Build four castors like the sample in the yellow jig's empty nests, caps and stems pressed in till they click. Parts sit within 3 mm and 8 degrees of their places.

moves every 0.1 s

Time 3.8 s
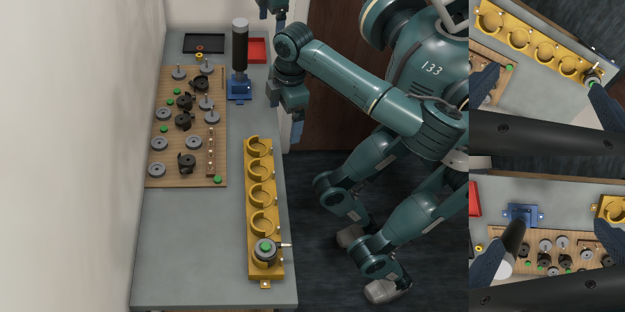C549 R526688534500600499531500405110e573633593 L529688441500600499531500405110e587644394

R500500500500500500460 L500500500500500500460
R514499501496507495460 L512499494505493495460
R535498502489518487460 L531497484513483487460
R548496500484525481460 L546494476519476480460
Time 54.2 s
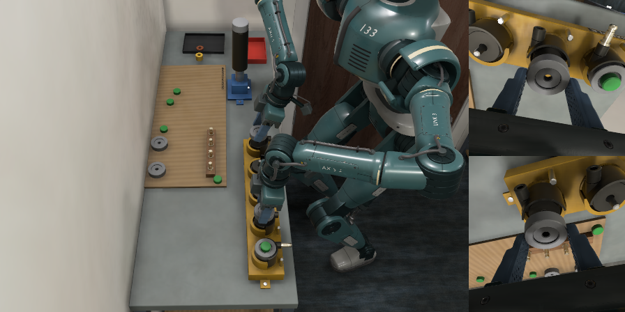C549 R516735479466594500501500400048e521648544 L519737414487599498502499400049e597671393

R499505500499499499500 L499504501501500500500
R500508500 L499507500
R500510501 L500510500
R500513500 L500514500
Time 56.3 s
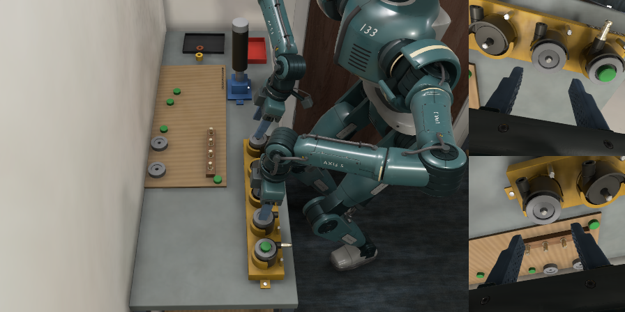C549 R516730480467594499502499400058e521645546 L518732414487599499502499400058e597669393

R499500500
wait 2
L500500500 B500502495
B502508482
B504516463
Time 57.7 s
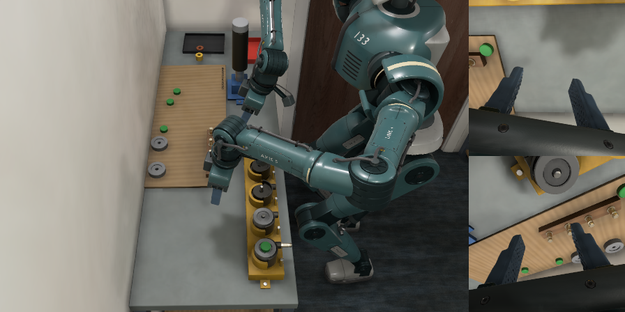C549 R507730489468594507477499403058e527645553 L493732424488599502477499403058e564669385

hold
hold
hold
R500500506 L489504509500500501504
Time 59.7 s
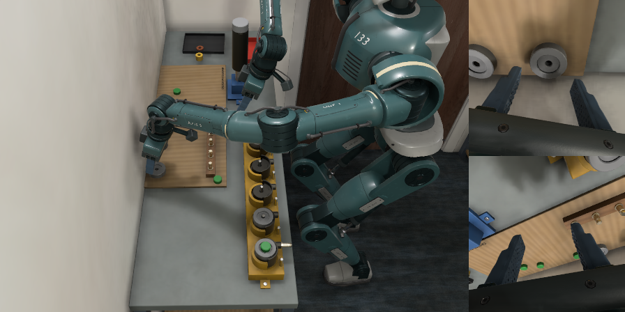C549 R507730504467594507478499403058e527643566 L446749463478597504476499403062e525680429

L500500500
L500502500
L499512500499501501500
L499522501
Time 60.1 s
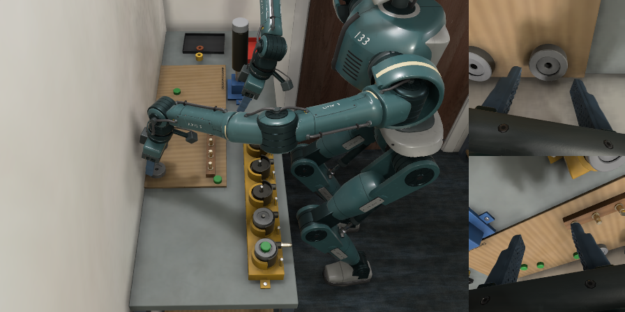C549 R507730504467594507478499403058e527643566 L446752463477597504475498403062e524681429

L500521500
L500511500500500500479
R500500500 L500503500
hold
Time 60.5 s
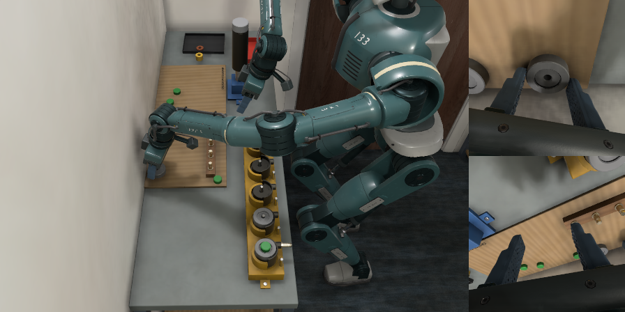C549 R507730504467594507478499403058e527643566 L446757463477597504475498403049e524684430

hold
L500500500
hold
L500499500
L500492500
L503482500500499500500e502485494
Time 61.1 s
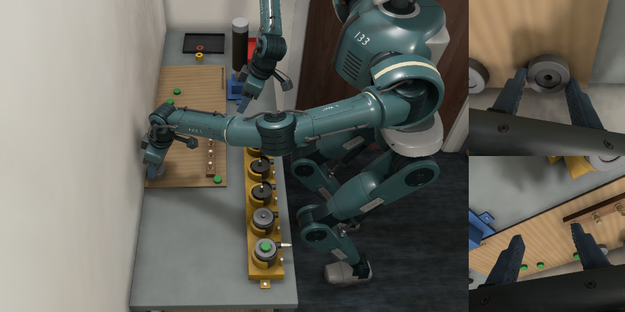C549 R506730504467594507478499403058e527643566 L446756463477597504475498403049e524683430

L518473499500497500500
L536470497500496500500
L552473495500495500500
L562476495500494499500e528472456
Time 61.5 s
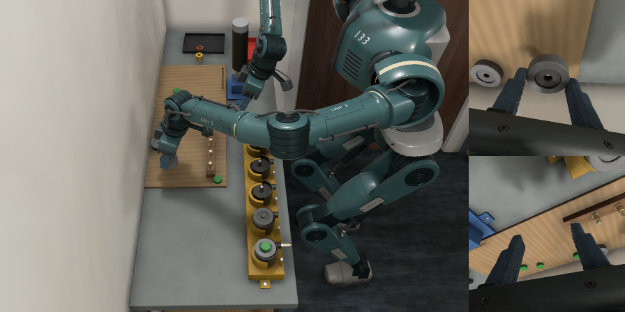C549 R506730504467594507478499403058e527642566 L458744462476597502481498402049e530673416

L567480495501493498500e530476460
L569483494501493498500e532481463
L570485494500493499500
L570488494500493499500
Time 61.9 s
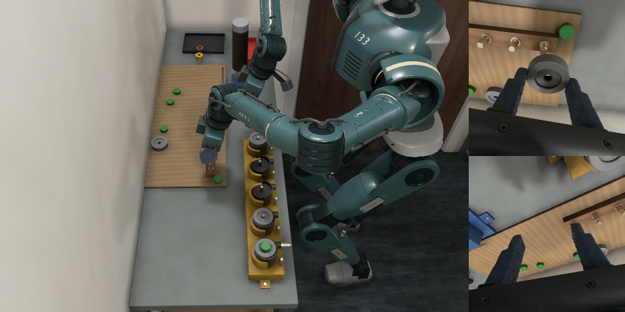C549 R506730504467594507478499403058e527643566 L487737460476597501490498400049e543664401

L570491494500493499500
L566496494500493499500e528498478
L553503495500494499500e521499485
L535508497499496499500e511503491
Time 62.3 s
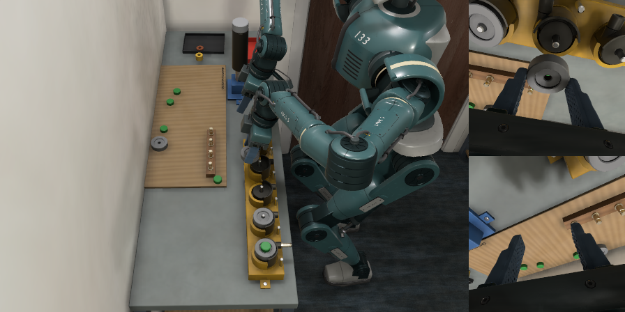C549 R507730504467594507478499403058e527642566 L513734457476597499500499400049e555663391

L518508499e504503496
hold
hold
hold
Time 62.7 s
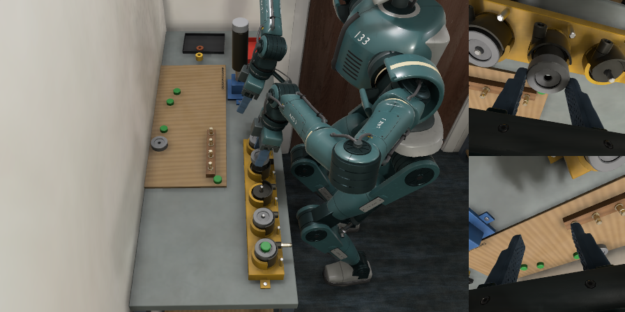C549 R506730504467594507478499403058e527643566 L517736457477597498502498400049e556664390

hold
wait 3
L501502500
L501504500501499501500
L501507500
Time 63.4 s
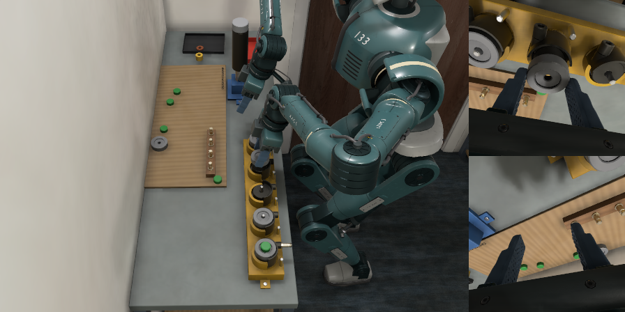C549 R506730504467594507478499403058e527643566 L517737457476597498502499400049e556665390

L501510500500500500500
L500513500
L500514500
L500510500
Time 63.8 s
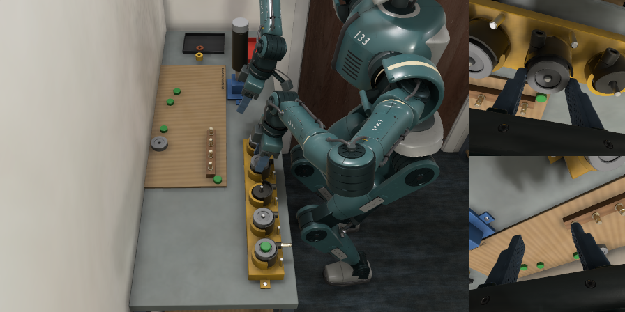C549 R506730504467594507478499403058e527643566 L518743457476597498502498400049e555667390

hold
hold
L500501500500500500510
L500501500500500500509
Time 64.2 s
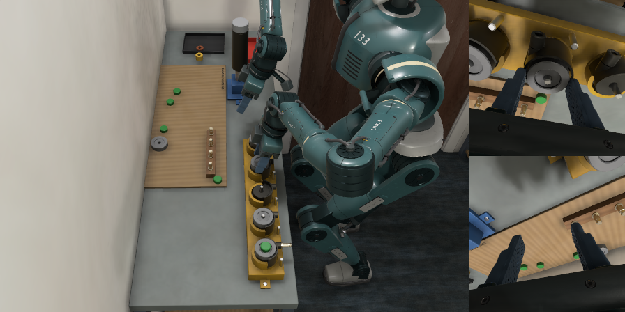C549 R506730504467594507478499403058e527643566 L518743457476597498502498400055e555667391

hold
hold
R498500501500499500478 L500498500
R490499505500495499500 L500491500
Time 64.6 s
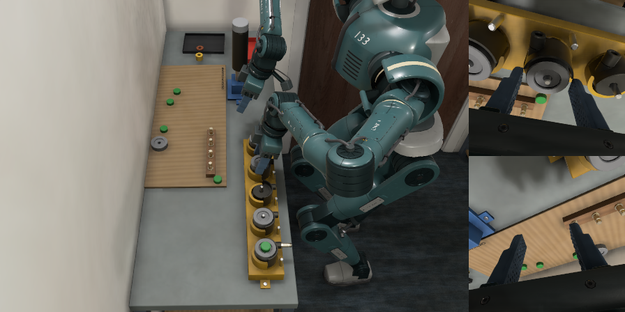C549 R506730504467594506479499402051e527643566 L518743457476597498502498400058e555667391

R480499511500489498500e498503519 L497484501
R468499517500482497500e497508528 L485479507500500501500
R459499521500477496500e496514534 L471479513500500502504
R454500524500474497500e496519535 L456488519500500502500
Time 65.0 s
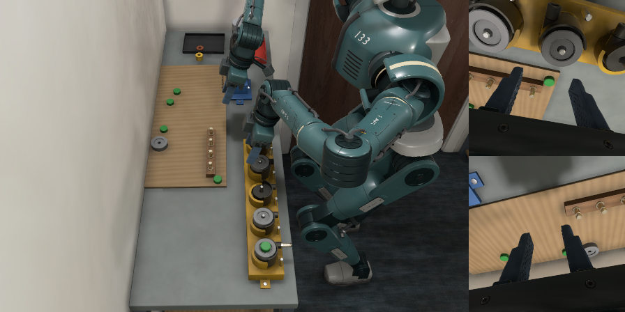C549 R491729512471596498506500400036e526646577 L509735461474597498502498400062e552663393

R454501524500473498500e497520531 L446498523500500502500
R454503523500473499500e497523526 L441507525500500502500
R454505523500473499500e497524521 L441510526500500502500
R454507524499473500500 L441513525500500503500
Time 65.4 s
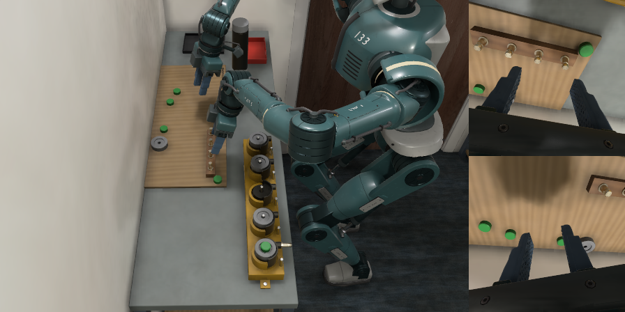C549 R472731521476596487543499410036e524656588 L485737471472596497502498400062e538663407

R455510523499474501500 L442514524
R456514522498473502500 L442516524500501503500e474514542
R458519521498473503500 L442517524500501503500
R464525519498475503500 L443518523500500504500
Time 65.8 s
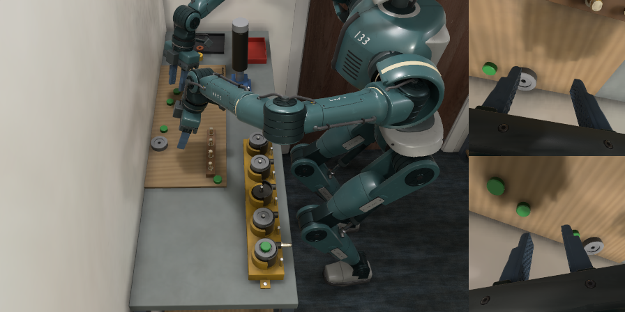C549 R454738531481595476573498432036e522669591 L461744481469595497501498400062e527669425

R472530514498477504500 L446518522
R483528508498482503500 L457515518500500503500
R492521504499487503500 L470511512
R498510501 L484505506
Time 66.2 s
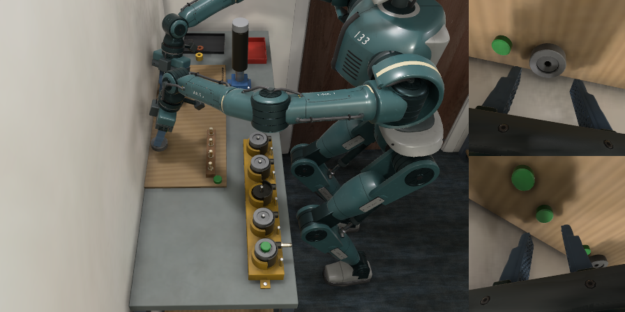C549 R448748534484594470587499451036e520681588 L445749488467594498502498400062e521679443

R500503499 L494502501
hold
R500500500
hold
hold
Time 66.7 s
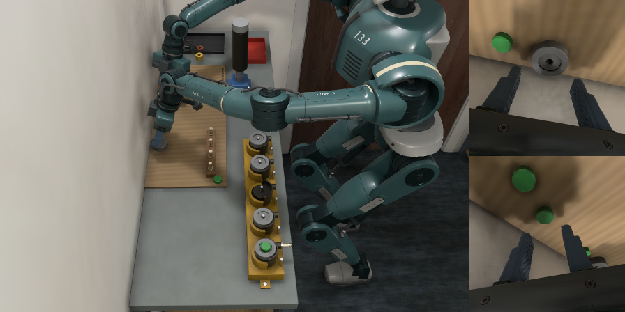C549 R448748534483594470587500451036e520682588 L444749488466594498501498400062e521680444

R500512500500499500500e499505497 L500512500
R500523499e499510496 L500523500e501510507
R500522499e500511496 L500522500
R500511500499500501479e499505499 L499509500500500500479
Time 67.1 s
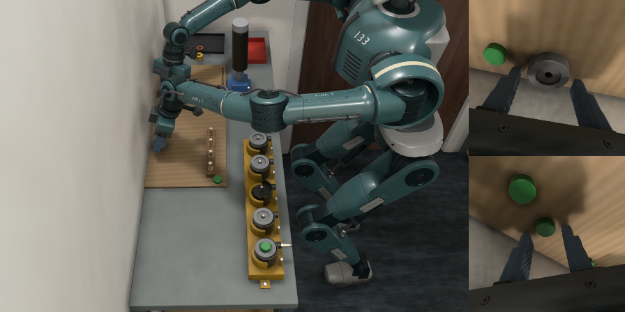C549 R448755534484594470587500451036e520685587 L444756488466594498501498400062e521683446

L500504499
R500501500500500500500 L500501500
R500501500
R500500500 L500499500
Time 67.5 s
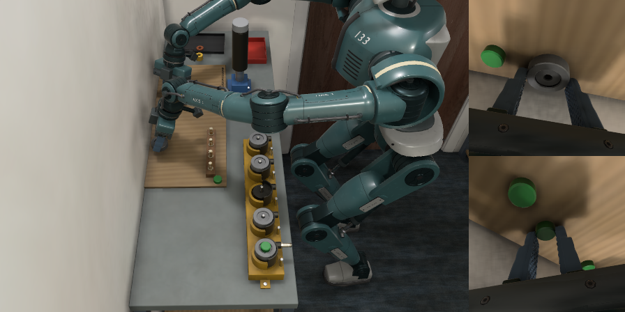C549 R448756534483594469587500451023e520685587 L444756488466594498502498400048e521683446

R500492500500500500492 L500492500
R501482500500501500500 L502483499
R505466496501507499500 L511477493
R512456491502513498500 L522476485
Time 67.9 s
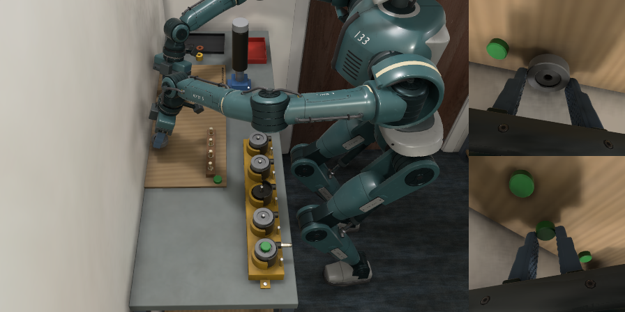C549 R449749533482594470585500448023e520681589 L446751487466594497502498400048e521679442

R523453481502517498500e504460507 L533479476
R534458473501518498500e506457504 L540481471
R542468466501519498500 L544484469
R547477463501520498500 L544486468e525481452
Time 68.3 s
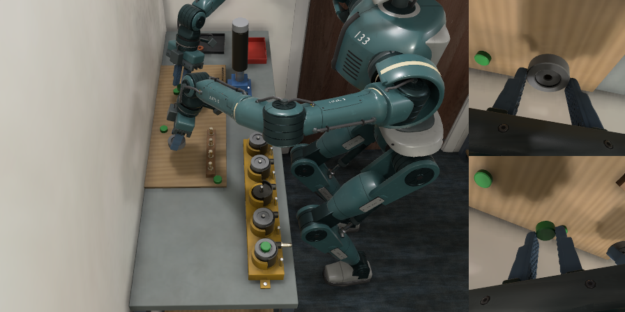C549 R461731523478595477570499428023e522664590 L462743476466594498502498400048e528670422

R549485461501520499500 L545488467e527483456
R549489461501519499500 L545489468e530486458
R550494460500519499500 L545490468
R550497460500520500500 L544490468
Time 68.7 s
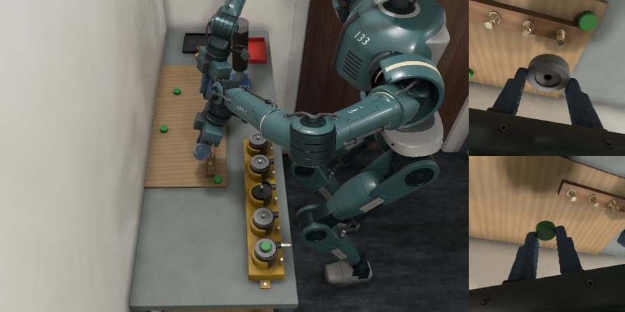C549 R482726507473595486547500412023e524652581 L480738462466594498502498400048e540664404

R550501460500520501500 L545492467
R550503460500520501500e506482452 L545493466
R550507460499520501500e508486448 L546494466
R547510462499519502500e510492447 L545495467
